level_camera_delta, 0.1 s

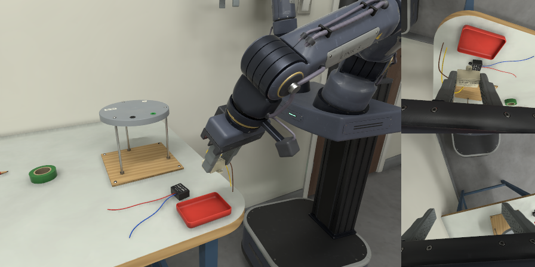R 94 -54 1011, 0 100 0, 29 0 -96, 110. L 30 254 472, -31 87 39, -78 0 -62, 37. Camera 1172, 0 38 92, 100 1 0

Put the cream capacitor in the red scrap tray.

R500500500500500500500 L499503499500500500492
